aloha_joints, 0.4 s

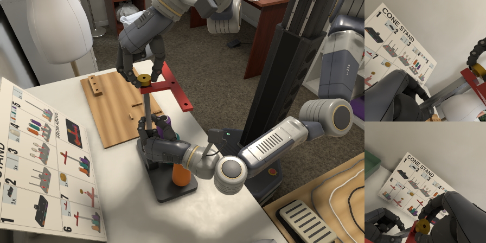R joints -37 84 11 40 -38 -95 36, 642 66 355, 0 0 -100, 96 -28 0, 22, tips 15 27 125, 24 64 126, 6 65 125, -9 40 59, -21 40 53. L joints 27 55 -54 39 135 -64 -9, 643 69 230, -25 -97 0, -97 25 1, 1, tips 16 -36 124, 16 -58 125, 7 -45 63, -10 -43 56, -22 -42 51. Torso joints 608. Base. Camera 843 442 663, -44 -53 -72, -79 61 3
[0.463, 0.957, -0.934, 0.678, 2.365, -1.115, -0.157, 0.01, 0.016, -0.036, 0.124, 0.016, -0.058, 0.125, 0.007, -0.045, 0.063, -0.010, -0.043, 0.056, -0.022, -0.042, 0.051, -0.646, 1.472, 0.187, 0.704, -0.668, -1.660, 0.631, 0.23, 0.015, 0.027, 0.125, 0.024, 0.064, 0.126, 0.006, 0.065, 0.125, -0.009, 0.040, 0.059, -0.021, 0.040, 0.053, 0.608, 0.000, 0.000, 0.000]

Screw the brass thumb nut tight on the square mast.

[0.461, 0.955, -0.935, 0.671, 2.362, -1.116, -0.162, 0.00, 0.014, -0.065, 0.111, 0.022, -0.028, 0.109, 0.007, -0.045, 0.063, -0.010, -0.042, 0.056, -0.021, -0.042, 0.051, -0.653, 1.555, 0.164, 0.517, -0.755, -1.700, 0.900, 0.08, 0.017, 0.043, 0.120, 0.022, 0.056, 0.124, 0.006, 0.058, 0.123, -0.010, 0.042, 0.057, -0.021, 0.041, 0.052, 0.608, 0.000, 0.000, 0.000]
